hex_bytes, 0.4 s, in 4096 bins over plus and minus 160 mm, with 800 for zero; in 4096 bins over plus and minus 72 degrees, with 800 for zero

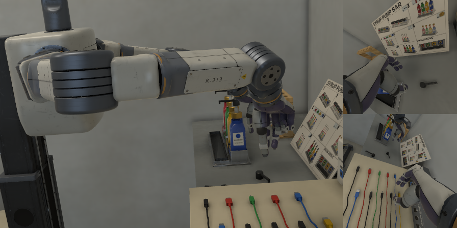R 186 313 825, 0 100 -1, 45 1 89, 35, tips 14 21 124, 24 72 125, 6 72 125, -10 40 66, -22 39 60. L 260 411 1276, 1 100 0, -84 1 -54, 52, tips 15 -13 124, 24 -80 125, 7 -81 125, -10 -40 66, -21 -39 59. Base. Camera 587, -2 26 97, 100 9 0

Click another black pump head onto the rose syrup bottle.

800800800800800800A158008008008008008008008008008008008008008008008AF8D9B3780180264374A800800800800800800800800800800800800800800800800800800
